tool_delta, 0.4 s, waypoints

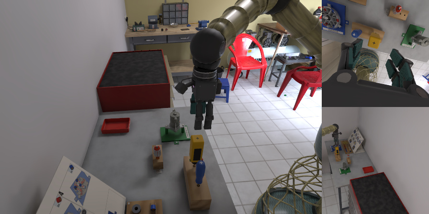R 114 379 476, 1 100 0, -3 0 100, 70. Camera 695, -2 57 82, 100 4 0

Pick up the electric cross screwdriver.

R501498525500501499500
